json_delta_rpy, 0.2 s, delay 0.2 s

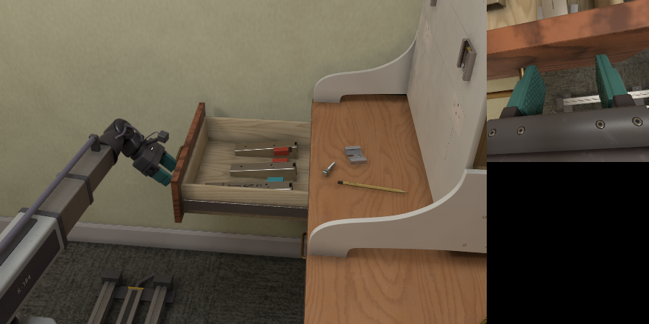R 698 -217 87, 0 -73 -68, -100 0 0, 60. Camera -577 -587 1051, 81 10 -58, 11 -99 -1

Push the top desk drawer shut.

{"arm": {"position": {"x": -0.6, "y": -29.7, "z": -0.1}}}
